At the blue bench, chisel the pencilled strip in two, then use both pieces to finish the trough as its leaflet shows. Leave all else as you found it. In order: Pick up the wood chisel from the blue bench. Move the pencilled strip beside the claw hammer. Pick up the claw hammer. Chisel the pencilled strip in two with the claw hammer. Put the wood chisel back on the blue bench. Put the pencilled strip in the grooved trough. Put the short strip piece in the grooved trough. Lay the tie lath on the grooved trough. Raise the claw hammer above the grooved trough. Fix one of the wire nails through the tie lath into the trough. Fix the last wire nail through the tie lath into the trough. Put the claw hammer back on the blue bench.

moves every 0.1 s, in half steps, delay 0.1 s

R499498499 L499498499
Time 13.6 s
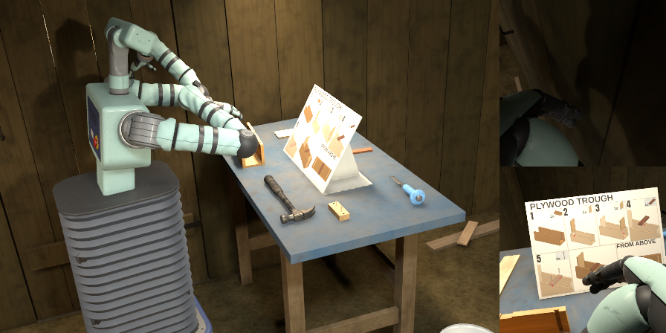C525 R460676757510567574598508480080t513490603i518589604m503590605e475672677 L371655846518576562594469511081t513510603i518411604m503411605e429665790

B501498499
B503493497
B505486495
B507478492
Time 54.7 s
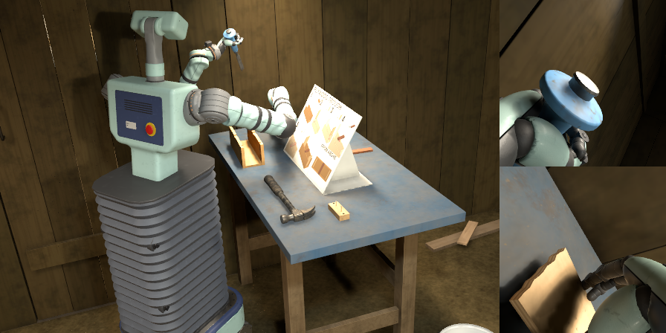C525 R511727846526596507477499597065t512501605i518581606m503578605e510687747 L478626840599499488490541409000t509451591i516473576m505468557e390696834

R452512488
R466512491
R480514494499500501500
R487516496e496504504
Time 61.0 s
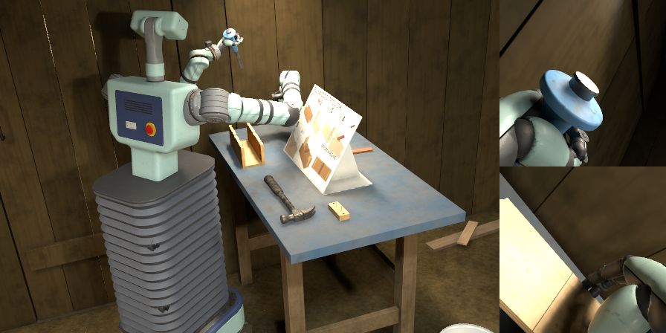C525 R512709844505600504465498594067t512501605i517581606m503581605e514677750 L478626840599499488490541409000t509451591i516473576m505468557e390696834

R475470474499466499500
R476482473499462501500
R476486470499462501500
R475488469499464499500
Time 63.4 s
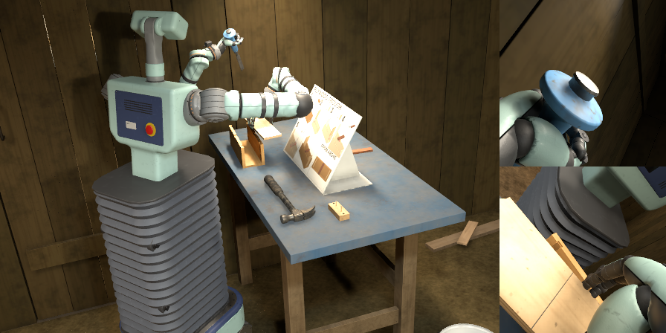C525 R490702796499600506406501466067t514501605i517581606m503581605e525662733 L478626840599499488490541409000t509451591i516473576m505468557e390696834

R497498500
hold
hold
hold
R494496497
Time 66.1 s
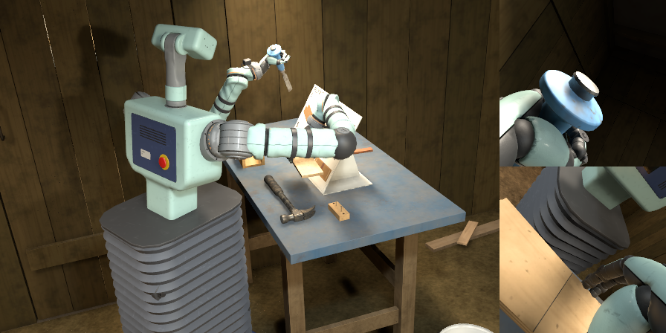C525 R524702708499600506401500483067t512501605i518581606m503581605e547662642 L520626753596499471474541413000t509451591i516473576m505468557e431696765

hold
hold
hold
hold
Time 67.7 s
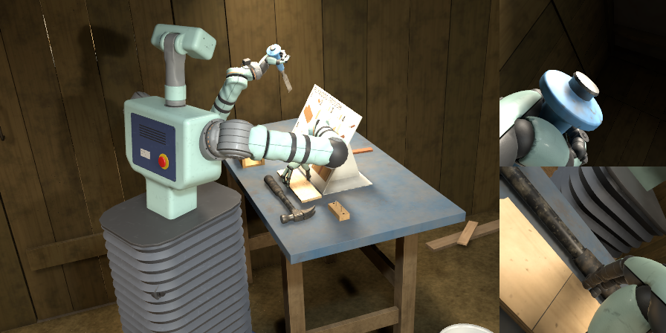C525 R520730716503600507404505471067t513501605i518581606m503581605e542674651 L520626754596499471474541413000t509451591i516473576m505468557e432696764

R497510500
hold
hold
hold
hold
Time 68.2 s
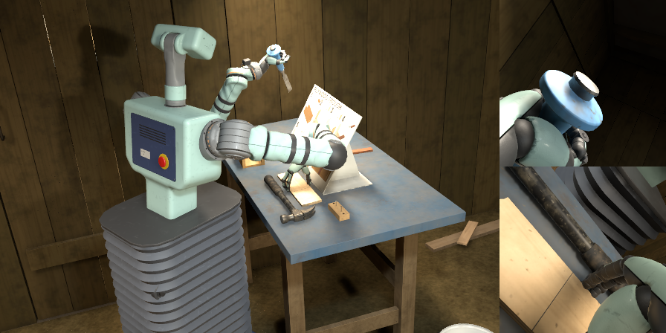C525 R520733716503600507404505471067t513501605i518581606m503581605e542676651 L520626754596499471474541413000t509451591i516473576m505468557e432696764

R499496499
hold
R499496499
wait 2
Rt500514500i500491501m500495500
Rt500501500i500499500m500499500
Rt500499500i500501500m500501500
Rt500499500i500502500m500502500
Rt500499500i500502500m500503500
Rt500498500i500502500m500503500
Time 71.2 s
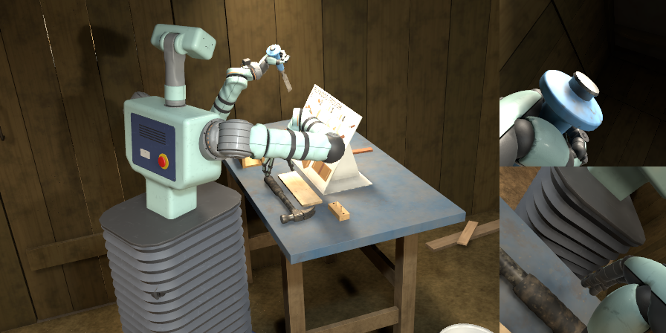C525 R503718718500600500404500472080t513492604i518586605m503587605e541673657 L520626754596499471474541413000t509451591i516473576m505468557e432696764

hold
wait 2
Rt500499500i501502500m501501500
Rt500498499i502503499m502502500
hold
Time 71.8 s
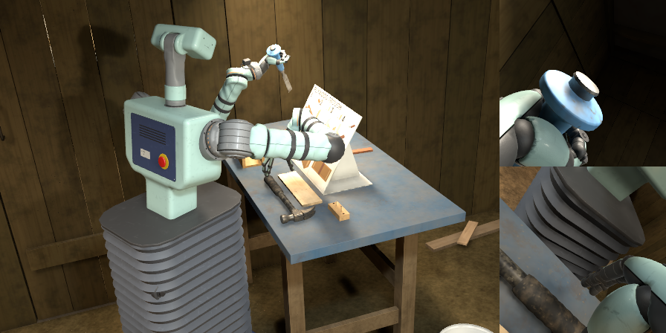C525 R503718718500600500404500472080t513492604i518587605m503587605e541673657 L520626754596499471474541413000t509451591i516473576m505468557e432696764

Rm501502500
hold
hold
hold
R492508497t500504502i500495501m500497500
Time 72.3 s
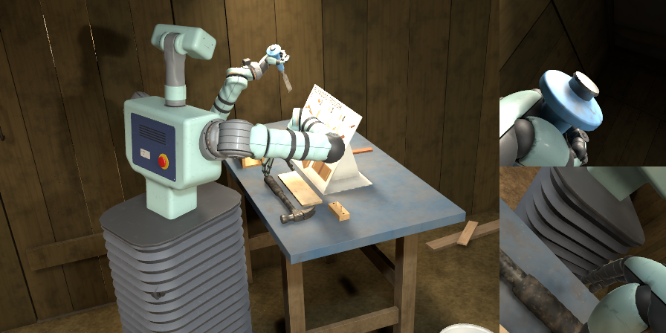C525 R503718718500600500404500472080t513490603i520589604m505590606e541673657 L520626754596499471474541413000t509451591i516473576m505468557e432696764

R486518494t500510502i500489501m500492500
R485522493t500512501i500486501m500489500
R483522494t500510500i500488500m500489500
R483522494t500508500i500490500m500489500
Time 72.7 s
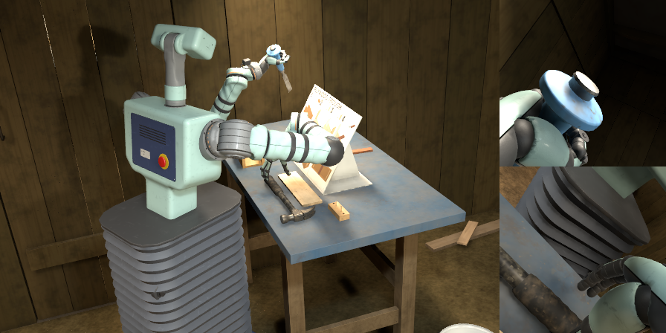C525 R501723717500600500404500472067t513499605i520576606m505581606e540675657 L520626754596499471474541413000t509451591i516473576m505468557e432696764

R486518494i500496500m500490500
R490510496t500502498i500497500m501495500
Rt500497500i500499500m501499500
R499498499t500507500i500494499m500495499
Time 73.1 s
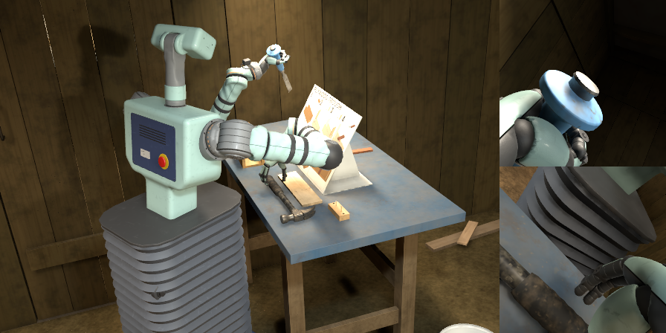C525 R499726717500600500404500472052t513506605i520570606m505571606e539678657 L520626754596499471474541413000t509451591i516473576m505468557e432696764

Rt500502500i500499500m500498500
hold
R499500499t500501500i500501500m500499500
R499514499t501512499i500494500m500494499e493514501
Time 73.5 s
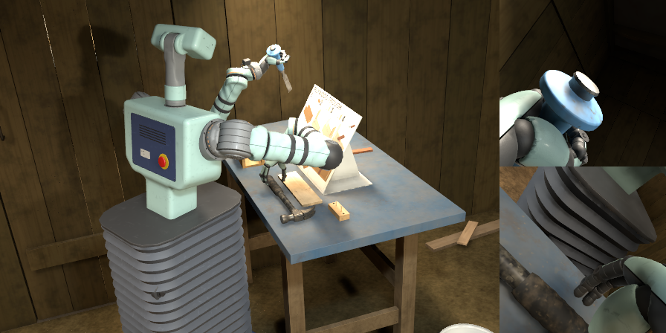C525 R499726717500600500404500472047t513508605i520568605m505568605e539678657 L520626754596499471474541413000t509451591i516473576m505468557e432696764

R497528500t500501500i500501500m500501500
R497530500t500499500m500502500
R499528499
R499514499
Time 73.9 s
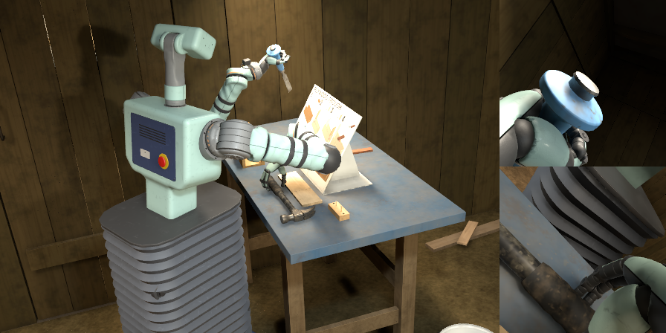C525 R499733717500600500404500472044t513511605i520568605m505568605e538681657 L520626754596499471474541413000t509451591i516473576m505468557e431696764

hold
R499502499
hold
Rt500503500i500497500m500498500
Rt500505500i500495500m500495500
hold
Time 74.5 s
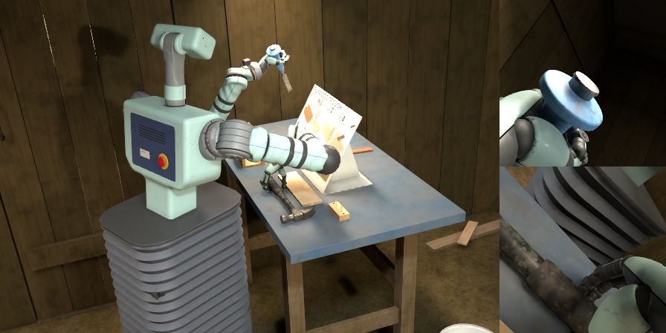C525 R499734717500600500404500472045t513510605i520568605m505568605e538682657 L520626754596499471474541413000t509451591i516473576m505468557e431696764

Ri500495500m500495500
Ri500495500m500495500
Rt500505500i500495500
Ri500495500m500498500
Rt500505500i500494500m500501500
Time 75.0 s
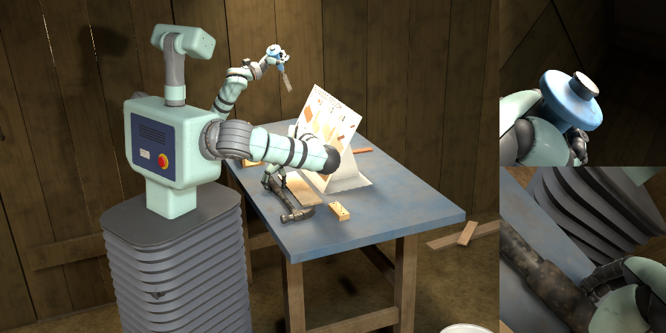C525 R499733717500600500404500472038t513512605i520564606m505561605e538682657 L520626754596499471474541413000t509451591i516473576m505468557e431696764

Rt500505500i500494500
Rt500506500i500494500
Rt500506499i500493499
Rt500507499i500492499
Ri500497499
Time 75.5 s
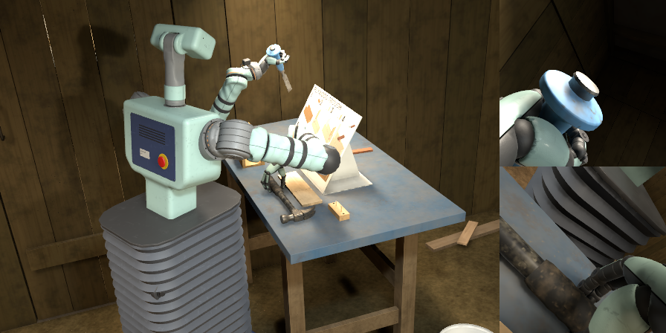C525 R499733717500600500404500472034t513515605i520561606m505562605e538682657 L520626754596499471474541413000t509451591i516473576m505468557e431696764

Rt500505500
Rt500504500
Ri499499500
R499502499t500504500
Rt500504500
Rt500505500i500499500
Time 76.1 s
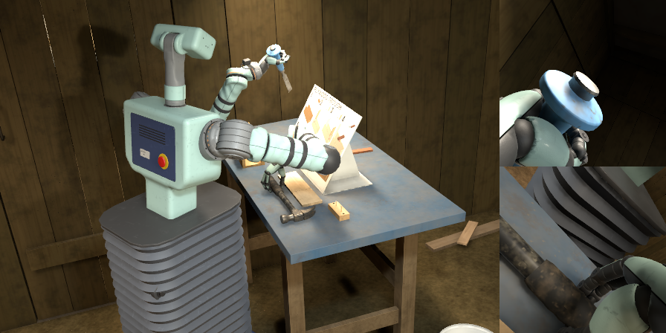C525 R499733717500600500404500472027t513521605i520560606m505562605e538682657 L520626754596499471474541413000t509451591i516473576m505468557e431696764

Rt500505500
Rt500506500
Rt500507500
Rt500507499
Rt500509499
Rt501511497i499495499m500497499
Rt502524491i499488497m500490497
Rt504535483i498482494m499485494
Rt504537481i498480493m499484494
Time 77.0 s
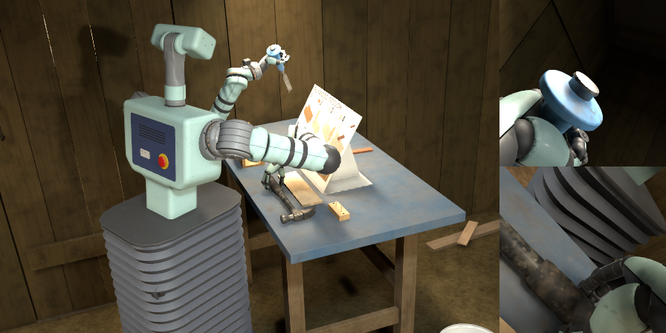C525 R499733717501600500404501472023t513525605i520560606m506561605e538682657 L520626754596499471474541413000t509451591i516473576m505468557e431696764

Rt504535482
Rt504532483
Ri497482494
hold
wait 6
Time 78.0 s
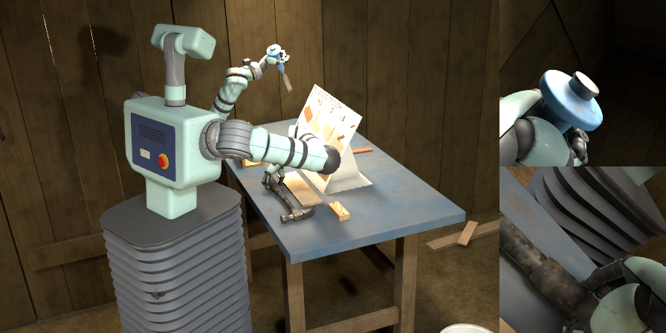C525 R499734717500600500404500472017t512529604i520558605m505559604e538682657 L520626754596499471474541413000t509451591i516473576m505468557e431696764

R496496499
R496490499
R497486500
R497484500
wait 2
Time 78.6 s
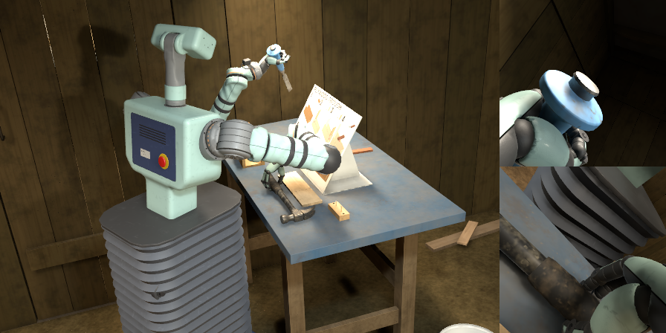C525 R499732717500600500404500472017t512529604i520558605m505559604e538681656 L520626754596499471474541413000t509451591i516473576m505468557e431696764

Rt505530485i498481494
hold
R499496499500500497500
R497494500503500486500
R496494499509500475500
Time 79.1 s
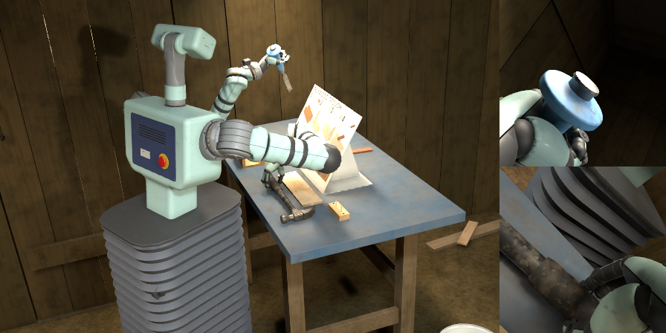C525 R499732717503600500404503472017t512529604i520558605m505558604e538681657 L520626754596499471474541413000t509451591i516473576m505468557e431696764

R496496499510500473500
R497496497506500480500
R499496499499500501500t503524488i498481494
R500496500494500523500i498482494m500493497
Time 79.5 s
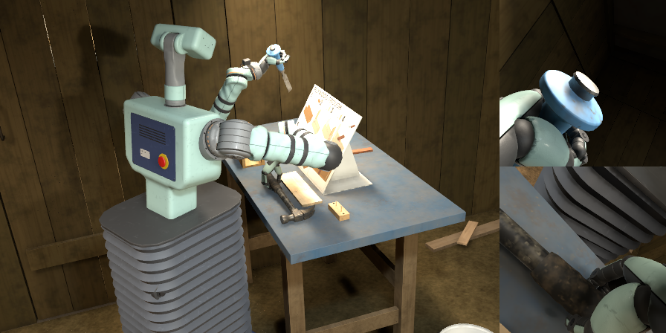C525 R499731717518598505406519472006t513535602i520555604m505552602e539679657 L520626754596499471474541413000t509451591i516473576m505468557e431696764

R500496500491498531500
R499496499490498532500t503524487i497481494
R499496499490500535500
R500498500491500531500
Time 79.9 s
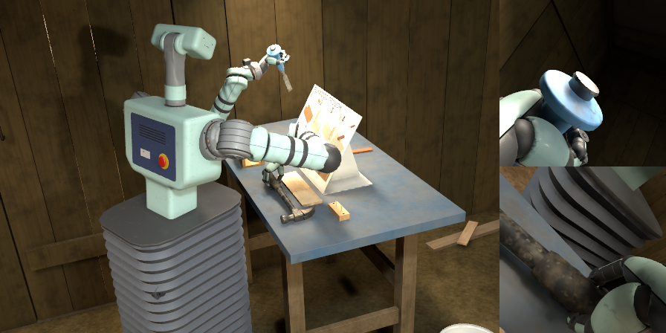C525 R499731717495600498404495472002t513537601i521554604m505549601e538681657 L520626754596499471474541413000t509451591i516473576m505468557e431696764

R500498500495500518500
R499496499499498504500t502520490i496481493m500497499
R497496497504498487500
R496496499507498473500
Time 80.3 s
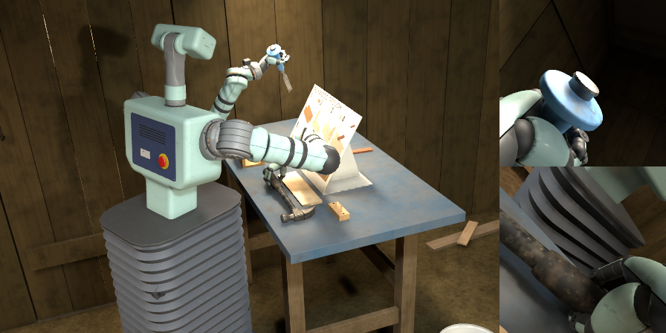C525 R499732717485599496405485472000t513538601i521554604m505548601e537682657 L520626754596499471474541413000t509451591i516473576m505468557e432696764

R496496499509500469500
R497496497510500468500
R497496497512498466500
R497496497510498470500
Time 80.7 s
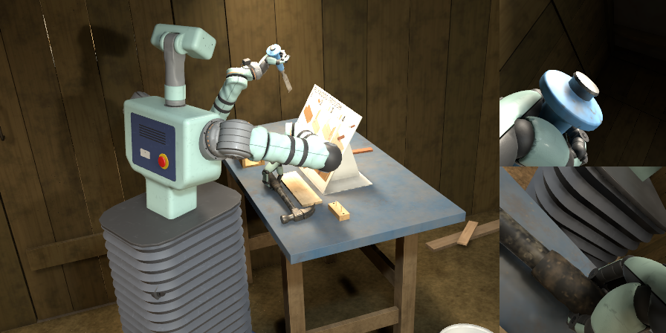C525 R499732717509600503404510473000t513537601i521552603m505547600e539680657 L520626754596499471474541413000t509451591i516473576m505468557e431696764

R496494499503498492500m500497499
R499496499497498511500
R500496500493500524500
R500496500491500528500
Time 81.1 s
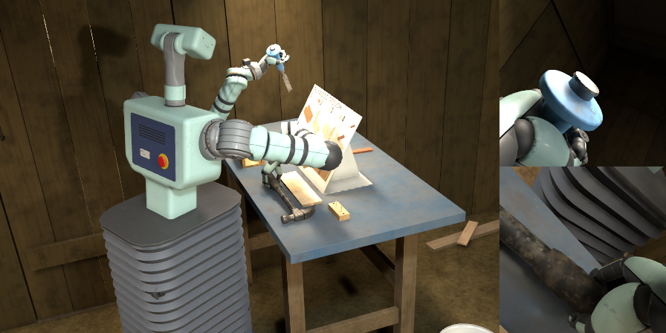C525 R499732717511599504405512472000t513539601i521551603m505546600e539679657 L520626754596499471474541413000t509451591i516473576m505468557e431696764

R500496500494498520500
Rt503518491
hold
Rm499497498
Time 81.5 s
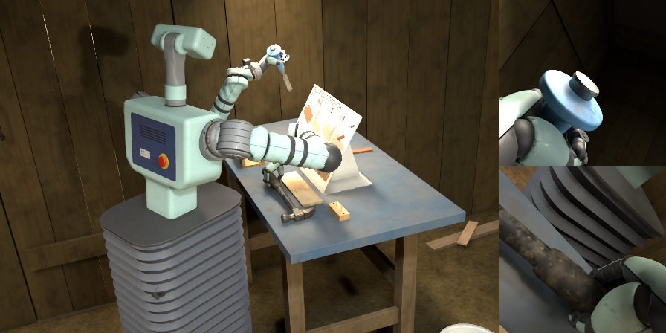C525 R499732717500600500404500472000t513539601i521552603m505546600e538680657 L520626754596499471474541413000t509451591i516473576m505468557e431696764

Ri497492500m499489494
Ri496484493m499486490
Rm500487489
Rm500487489
Rt502518491i499486494m501487489
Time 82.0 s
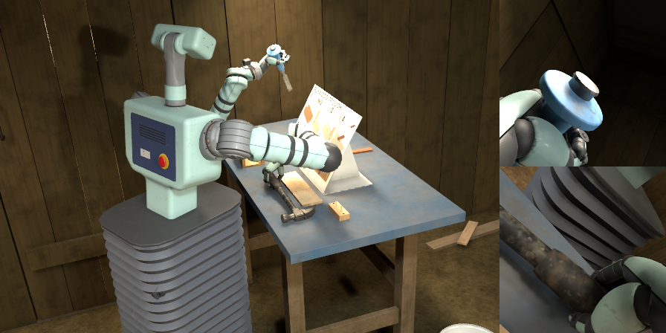C525 R499732717500600500404500471000t513539601i518551603m504542597e538680657 L520626754596499471474541413000t509451591i516473576m505468557e431696764

Rm501488489
Ri498487494m501488488
Rt502519490i498487494
hold
hold
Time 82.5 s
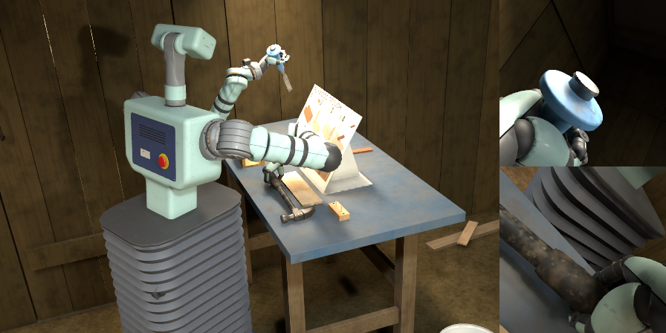C525 R499732717500600500404500471000t513539601i517547601m504538592e538680657 L520626754596499471474541413000t509451591i516473576m505468557e431696764

R496496499504502485500
R496496499509502472500
R496494499509500472500
R497494497506500483500
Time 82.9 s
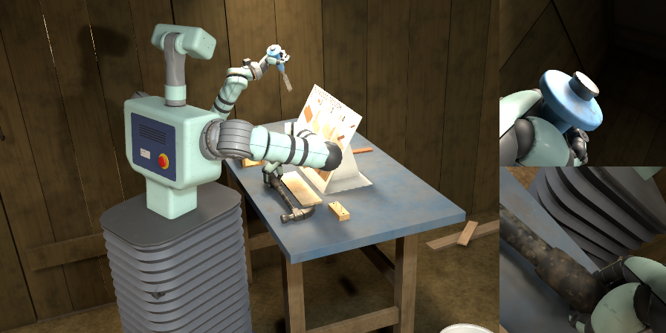C525 R499732717510599503405511472000t513539601i518546601m504537591e539679657 L520626754596499471474541413000t509451591i516473576m505468557e431696764

R499496499499500504500i499489494m501492492
R500496500493500524500i499488493m501492491
R500496500491500534500i498487493
R501496499490500535500m501493492
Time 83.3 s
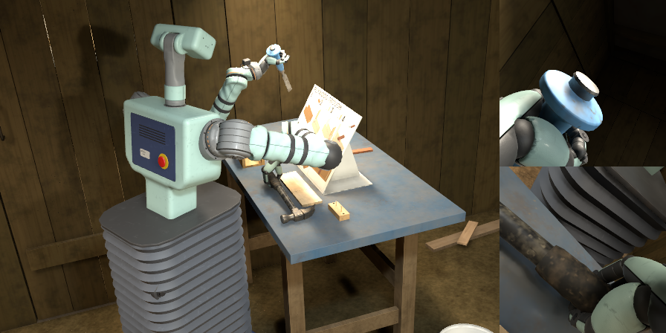C525 R499731717509600503405510472000t513540600i520545600m504534589e539679657 L520626754596499471474541413000t509451591i516473576m505468557e431696764

R501498499490500535500i495488493m501494493
R500498497491500531500i494488492m501494493
R499496499496498513500
R497496500503498492500m501493492
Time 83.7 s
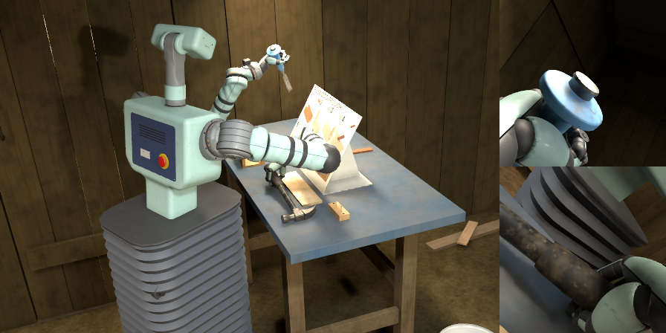C525 R499732716483598495405483473000t512544599i519543599m505533587e538681657 L520626754596499471474541413000t509451591i516473576m505468557e431696764

R496496499507500476500m501493491e503498497
R494494497509500472500i498487491m501492489
R496494499506500480500
R499494499503500492500m501492488
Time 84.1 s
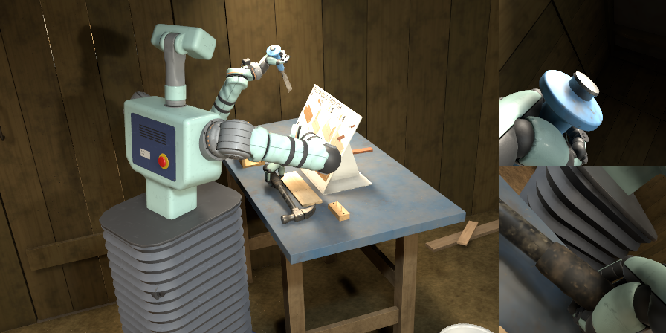C525 R499732717496600499404496471000t512544599i519543598m505533587e538681657 L520626754596499471474541413000t509451591i516473576m505468557e432696764

hold
hold
Rt503513492i499488492m501493491
Rt502506496i500495498m501494491
Rt500489504i500512507m500496486
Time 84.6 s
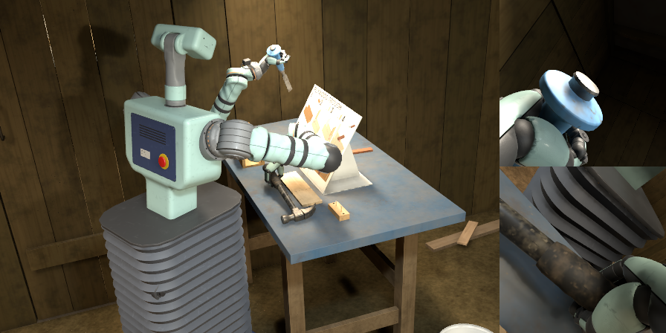C525 R499731717500600500404500471000t512544598i518543598m505533587e538680657 L520626754596499471474541413000t509451591i516473576m505468557e432696764

Rt497465508i499533510m500501483
Rt498451506i498540505m500505479
Rt496454501i497534498m500505487
Rt501472496i496518495m500503494
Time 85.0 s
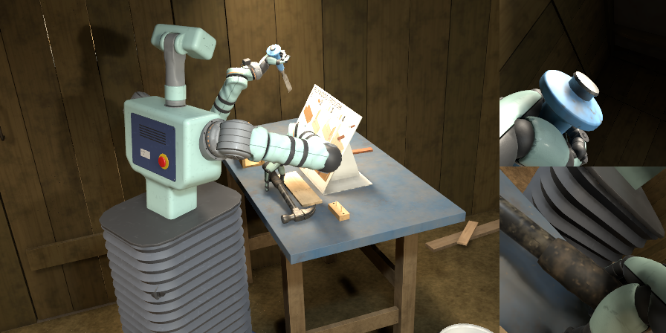C525 R499731717500600500404500471035t510508607i518578607m505534570e538680657 L520626754596499471474541413000t509451591i516473576m505468557e432696764

Rt502486496m500502495
Rt502494499i498503499m500502494
Rt501498500m500502493
Ri499502499m501502492
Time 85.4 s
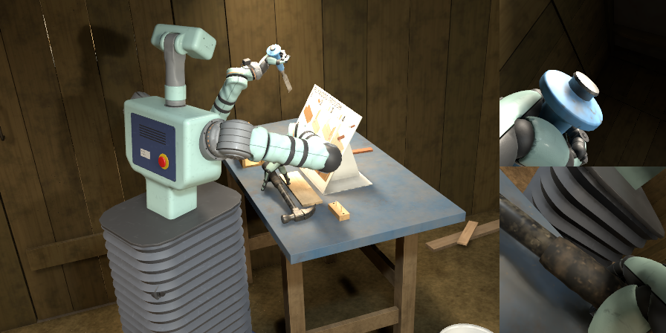C525 R499732717500600500404500471060t512489603i514588604m504535570e538680657 L520626754596499471474541413000t509451591i516473576m505468557e432696764

Rm501502491
R497488500i499500500m501502491
R499482499m501503490
Rm501503490
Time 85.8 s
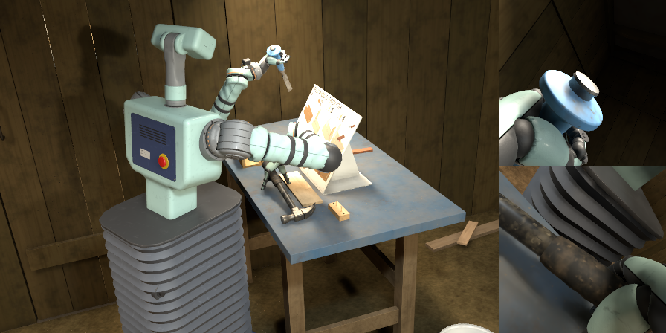C525 R499730717500600500404500471059t512489603i513588604m505534568e538680657 L520626754596499471474541413000t509451591i516473576m505468557e432696764

Rm501504490
Rm501505490
Rm500505490
Ri505499500m499497491
Ri505494502m498498490
Ri505481504
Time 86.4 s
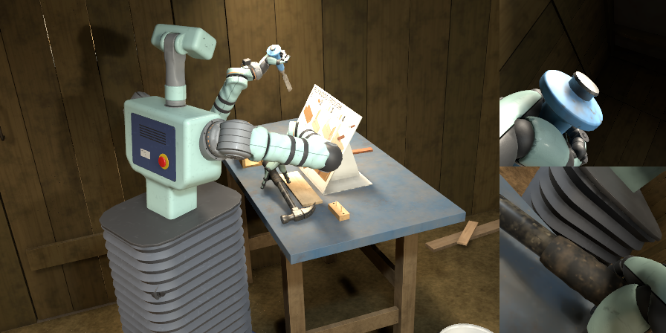C525 R499730716499600500404499471059t512489603i514588604m505533566e539679657 L520626754596499471474541413000t509451591i516473576m505468557e432696764

Ri503481503m499501491
Ri502481501m499501491
Ri501481499m499500491
Ri500481497
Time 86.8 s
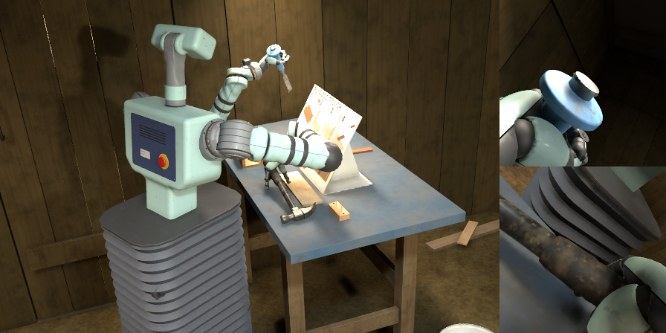C525 R499730716499600500404499471047t512489603i519568608m504530563e539680656 L520626754596499471474541413000t509451591i516473576m505468557e432696764

Ri499482496m498500491
Ri498483494m498500490
Ri497484492
Ri497484491
